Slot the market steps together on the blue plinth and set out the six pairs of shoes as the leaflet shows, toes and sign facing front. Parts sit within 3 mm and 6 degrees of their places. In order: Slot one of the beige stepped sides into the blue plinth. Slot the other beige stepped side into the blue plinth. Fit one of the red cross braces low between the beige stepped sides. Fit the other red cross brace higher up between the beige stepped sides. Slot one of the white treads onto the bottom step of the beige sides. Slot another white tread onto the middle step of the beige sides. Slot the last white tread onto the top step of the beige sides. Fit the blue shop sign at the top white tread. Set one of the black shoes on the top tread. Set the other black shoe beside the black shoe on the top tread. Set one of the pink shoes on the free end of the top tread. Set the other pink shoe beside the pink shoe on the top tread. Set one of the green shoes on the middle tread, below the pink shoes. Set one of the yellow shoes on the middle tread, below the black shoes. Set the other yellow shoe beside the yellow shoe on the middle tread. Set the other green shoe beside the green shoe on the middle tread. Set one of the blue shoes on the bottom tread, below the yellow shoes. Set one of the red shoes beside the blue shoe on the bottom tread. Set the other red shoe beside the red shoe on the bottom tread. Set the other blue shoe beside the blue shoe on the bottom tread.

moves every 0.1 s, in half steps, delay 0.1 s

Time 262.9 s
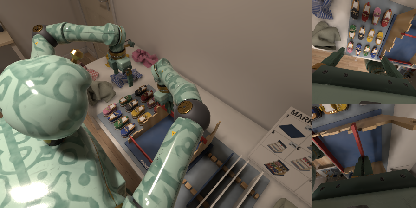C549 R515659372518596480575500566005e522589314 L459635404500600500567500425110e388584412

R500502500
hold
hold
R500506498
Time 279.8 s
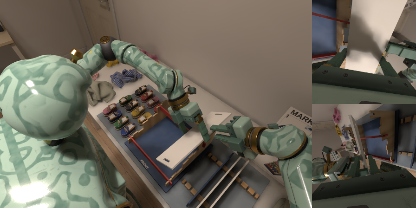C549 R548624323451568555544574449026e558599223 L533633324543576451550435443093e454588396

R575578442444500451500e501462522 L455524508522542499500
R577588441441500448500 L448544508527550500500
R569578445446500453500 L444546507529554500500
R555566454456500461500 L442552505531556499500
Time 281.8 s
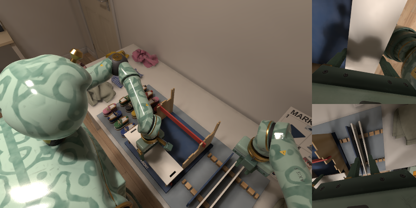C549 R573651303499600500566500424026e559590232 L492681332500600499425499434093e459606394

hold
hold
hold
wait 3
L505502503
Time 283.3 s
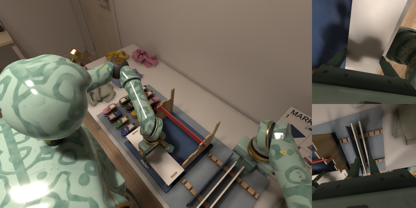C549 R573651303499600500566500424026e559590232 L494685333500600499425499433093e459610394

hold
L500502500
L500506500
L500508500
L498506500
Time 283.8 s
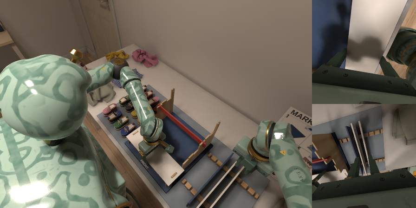C549 R573651303499600500566500424026e559590232 L494687333500600499425499434093e459610394

L498504498
hold
hold
L500502500500500500517
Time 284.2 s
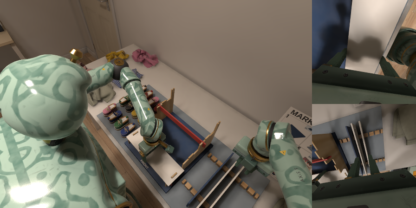C549 R573651303499600500566500424026e559590232 L494687333500600499425499433093e459611394

hold
hold
hold
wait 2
R495520505500500500496 L498478498
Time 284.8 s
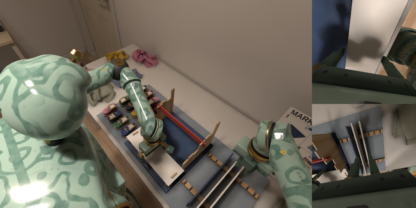C549 R573651303499600500566500424026e559590232 L494688333500600499425499433110e459611394

R490542510 L497454503
R485566516 L489438525
R482576519 L479432550
R483564516 L468434575
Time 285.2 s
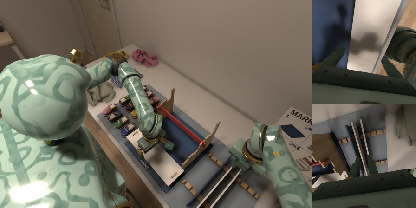C549 R571659305499600500565500424022e560594235 L493680335500600499425499434110e457605396

R488540511 L463442590
R493520506 L461448597
L459448600e395476551
L459448600e396482540
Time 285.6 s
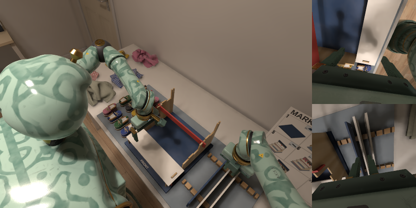C549 R569670308499600500565500424022e561599238 L486667353500600498425499433110e440596407

Re500494500 L459448598
L462452593
L464456584
L471466570
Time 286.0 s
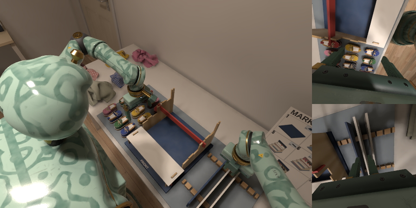C549 R569670308499600500565500424022e561598238 L478656374500600499425499434110e418593415

L478476554
L484492539
L490504527
L493506516
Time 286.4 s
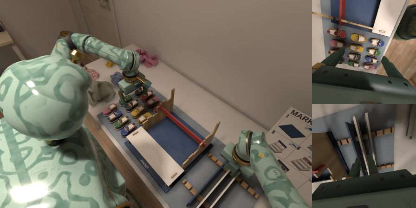C549 R569670308499600500565500424022e561598238 L473651386500600499425499434110e407592416

hold
hold
hold
R500514500
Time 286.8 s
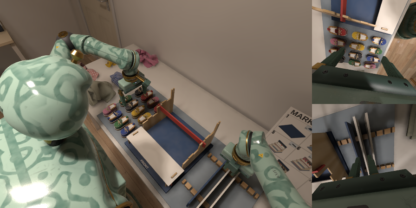C549 R569670308499600500565500424022e561598238 L472652388500600499425499433110e405593416

R500528500
R500538500
R500538500
R500534498
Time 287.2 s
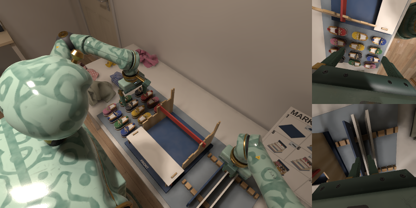C549 R569675308499600500565500424022e561601239 L472652388500600499425499433110e406593416

R500528498
R500516498
hold
R498498500
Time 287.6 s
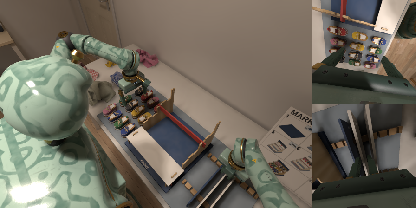C549 R569681308499600500565500424022e562604239 L472652388500600499425499433110e406593416

R498498500500498500478
hold
R500500498500500500500
hold
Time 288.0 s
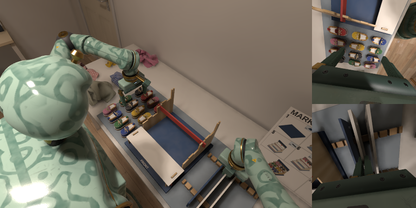C549 R569681308499600500566500425005e562604239 L472652388500600499425499433110e406593416

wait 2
R500478500 L511482487496492499500
R500452500 L526466469490480500500
R498422500 L547460444482462500500
R496400501502500502500 L567462423472448502500
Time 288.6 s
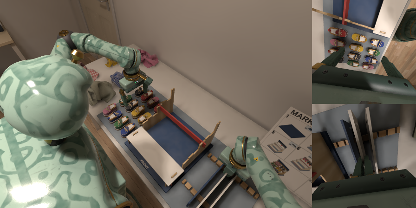C549 R569678308499600500566500425005e561601239 L474650386500600497428498430110e408590415

R491386506505500505500 L580460410467438501500
R484382510509500510500 L587460404466432502500
R473384518518500516500e491460486 L588458402463432500500
R464386529526500523500 L591456403463430500500
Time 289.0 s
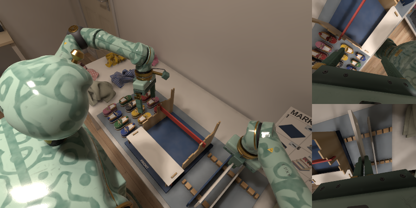C549 R567654309496600504566505425005e560593235 L491641368504597475466478408110e423585412

R449400538536500533500 L591456403463430500500
R438420545544500539500 L593458405463430500500
R439442549547500543500 L594458407463432500500
R439458547546500541500 L592458411465434500500
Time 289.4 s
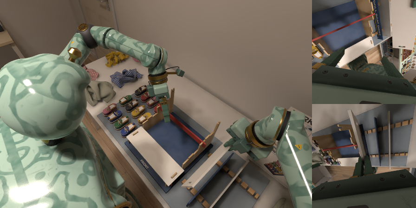C549 R557633317475593528561538430005e559591231 L510632347521588457514454413110e436580406

R446470541541500536500 L582466420467440499500e542466460
R456480533533500529500e500532482 L569480433473448498500e536466461
R470496523523500521500 L545504457483468498500e527486473
R481506515515502513500 L522518479
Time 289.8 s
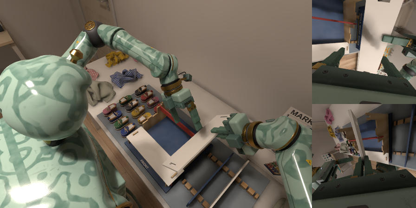C549 R546626326453572552547570446005e559598227 L528625330540578451548437439110e446574397

R489510507508502506500 L506518492
L502506498
hold
hold
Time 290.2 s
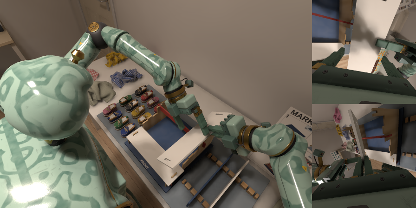C549 R544627328450565557542576451005e559601225 L531628327543576451551435444110e449575395

hold
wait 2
R498500500
R496500501500498502500
hold
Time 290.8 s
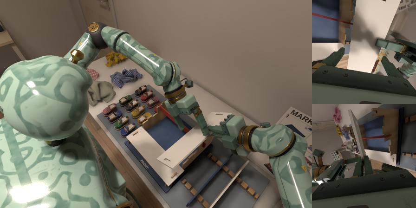C549 R544627328450565557542576451005e559601226 L531628327543576451550435444110e449575395

hold
hold
L504510491
L510520481
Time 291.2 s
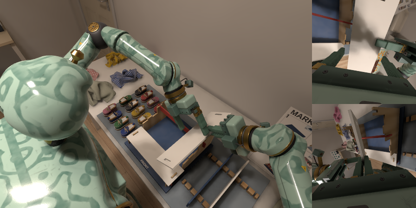C549 R543627328449564557542577451005e559601226 L531628327543576451550435444110e449575395

L514524478
L513522485
L506514492
hold
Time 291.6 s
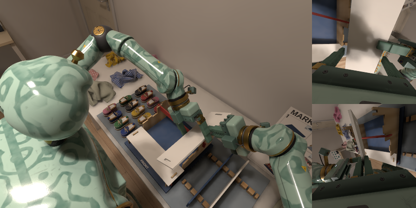C549 R543627328449564557542577451005e559601226 L534633324543576451550435443110e453577393

hold
L498498498500500500460
L500498498500500500460
L500498500500500500460
L500498500500500500490
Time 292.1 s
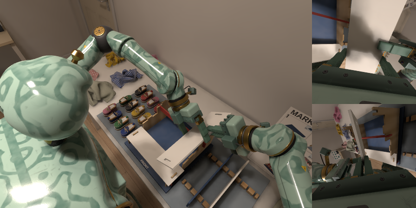C549 R543627328449564557542577451005e559601226 L534633323543576451551435444093e453577392

L498498500500500500490
L498498500500500500490
hold
L500498498
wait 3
R498500500500500498521
hold
hold
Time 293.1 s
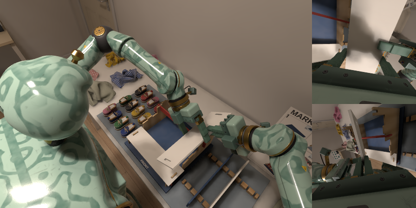C549 R544627328449565557542576451005e559601226 L534633323543576451551435444093e453577392

hold
hold
hold
R511484485
R524470470 L498496500502502500500
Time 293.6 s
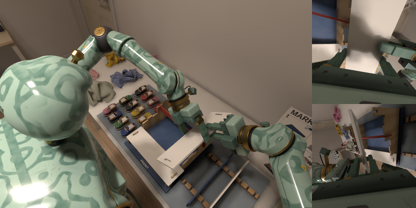C549 R543627328449565557543576451026e559601226 L534633323543576451551435444093e453577392

R538470460490500490500 L493486506504506499500
R547486454477500479500 L486478511506512499500
R560528449459500464500e498458511 L476496520514528499500
R573564442444500451500e501458524 L471520525522546499500
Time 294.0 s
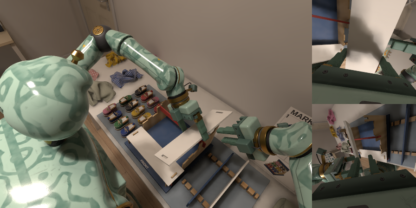C549 R552623319457575549550566443026e558598223 L532631325540577451546437438093e452577393

R571570445444500451500e505464530 L467534528529556500500
R560560456451500458500 L467540528531556499500
R549550462461500466500 L467538528530556497500
R538544469469500472500 L466538530530558497500e507508496
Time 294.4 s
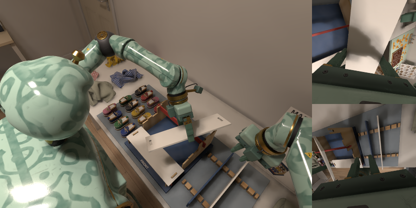C549 R566637308484597516564523427026e558591228 L525639331522587456514452413093e453583395

R527546475477500479500 L466538530531558499500e509506494
R521550483482500484500 L468540532533558499500
R512548489490500490500 L471540533531556499500
R507538494495500495500 L469538536531556499500
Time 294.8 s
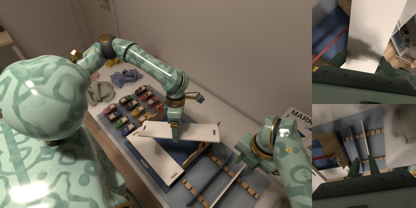C549 R572647304498600501566502425026e559590232 L518647338507595470474473407093e455586395

R502520498 L469536534533558499500
L471538533530556497500
L475542532528552498500
L478546528524544499500
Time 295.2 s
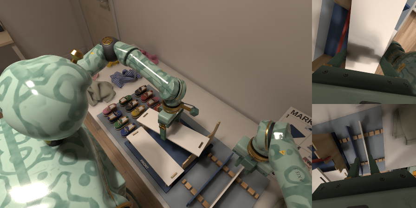C549 R573651303499600499566500425026e559591233 L512656345501600490437493423093e456588394

L487552515514526499500
L495556505
L498552500
L500540500500500500500
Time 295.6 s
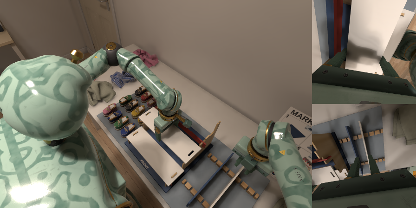C549 R573651303499600499566500425026e559591233 L510667348500600499425499434093e457594395

L500520498
hold
hold
hold
hold
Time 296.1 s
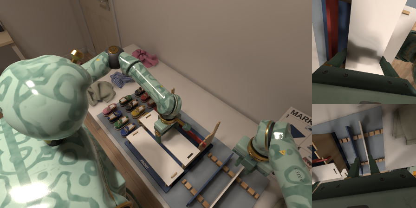C549 R573651303499600499566500425026e559591233 L510672348500600499425499434093e458598395

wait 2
L505504505
L509508510
L506508509
L503504503
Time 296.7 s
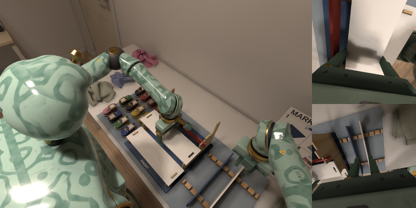C549 R573651303499600499566500425026e559591233 L511673350500600499425499434093e458599395

L500506500
L500508498
hold
hold
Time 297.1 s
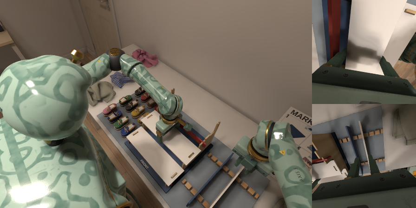C549 R573651303499600499566500425026e559591233 L512675350500600499425499434093e458600395

hold
L498502500
L498508500
L500510500
L500506500
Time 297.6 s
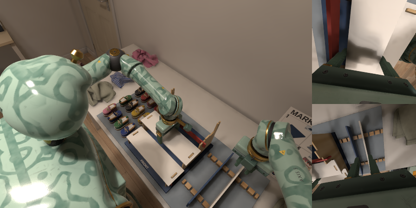C549 R573651303499600499566500425026e559591233 L511675350500600499425499434093e458601395

L500502498
hold
hold
L498500500
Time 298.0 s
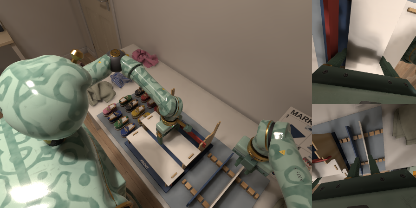C549 R573651303499600499566500425026e559591233 L512676350500600499425499434093e458601395

L498500500500500498510
L498500498500500498506
hold
L500500498500500500500
hold
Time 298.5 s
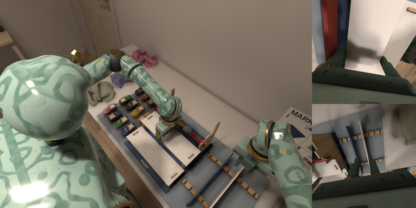C549 R573651303499600499566500425026e559591233 L511677350501600499425500434099e458601395

hold
hold
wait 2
R500520498500500500496 L498476500
R501544496 L498450500
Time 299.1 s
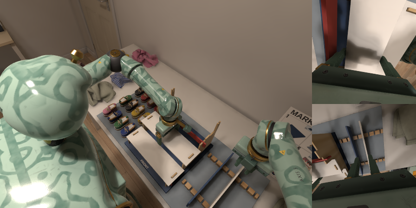C549 R573651303499600500566500425026e559591233 L511676349500600499425499434099e458601395

R503570493 L498428500
R505582493 L495418505
R503570495 L481428535
R502544498 L465446570
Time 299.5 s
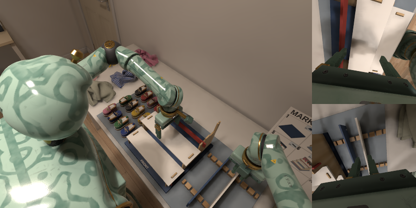C549 R574667302499600499566500425022e560597233 L511661351501600499425500434099e456592395

R498520500 L453464597
R498504500 L449476608
L448480613
R500500498 L445482611
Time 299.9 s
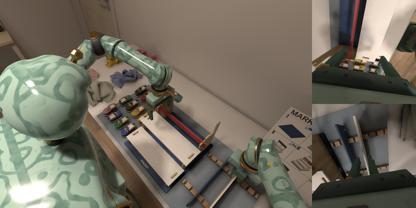C549 R574671302499600499566500425022e560600233 L501654372501600499425500434099e441588406

L448484606
L454486597
L465488578
L472494558502500502500
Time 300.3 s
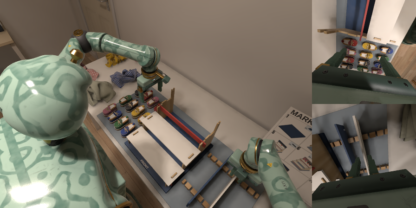C549 R574671302499600499566500425022e560600233 L491651393501600499425500434099e423590413

L479506542
L486514528
L493510516
hold
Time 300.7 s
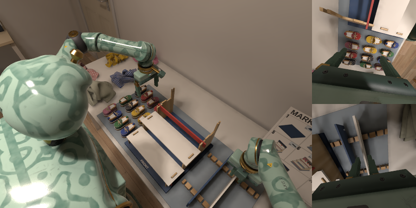C549 R574671302499600499566500425022e560600233 L487652401500600499425500434099e417592415

hold
hold
R500514500 L498500498
R500528502
R500538500
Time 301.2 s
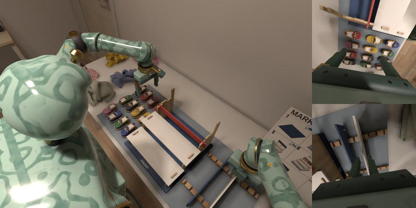C549 R574672302499600499566500425022e561601233 L487652402500600500425500434099e416592415

R500538500
R500534498
R498528498
hold
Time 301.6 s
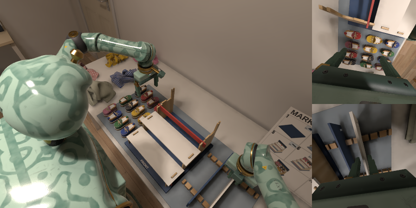C549 R574680302499600499566500425022e561604234 L487652401500600500425500434099e416592415

R500504500
hold
R500498500500500500478
hold
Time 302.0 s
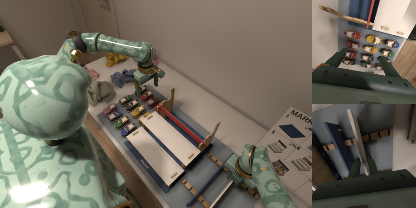C549 R574682302499600499566500425022e561605235 L487652401500600500425500434099e416592415

hold
hold
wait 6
R500476498 L508484488496494501511
R500450500 L517470476492484500500
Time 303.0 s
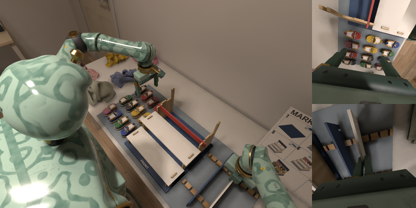C549 R574682302499600499566500425006e561605235 L487652401500600499425499433099e416592415

R498420500502500502500 L534464451485470499500
R495398505505500503500 L547466430478456501500
R487386515508500508500 L560466414472446502500
R480384529514500515500 L567464409468442503500e552470476
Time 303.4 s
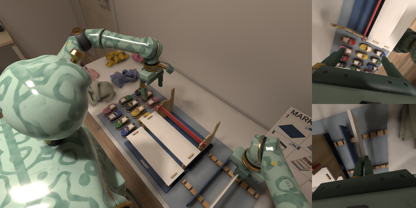C549 R574667303499600501566502425006e560599232 L494646392501599489441492420110e423587412

R470388546524500523500e496468501 L571462406467440501500e551476474
R459396563533500529500 L571462406467438501500e544484478
R450408575541500536500 L571462408467438501500e542486478
R445424584546500541500 L572464410467440501500e540486477
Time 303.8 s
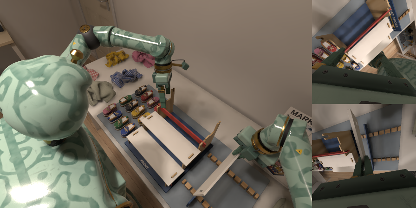C549 R566641314480596521563529428006e559593232 L511637370509594466486468406110e434582407

R449440581546500539500e501512506 L574460409469440499500e536494479
R454454570541500536500e505526511 L574460409469440499500e536502479
R464466556533500529500 L572462410467440499500
R473480543526502523500 L573468416467440501500
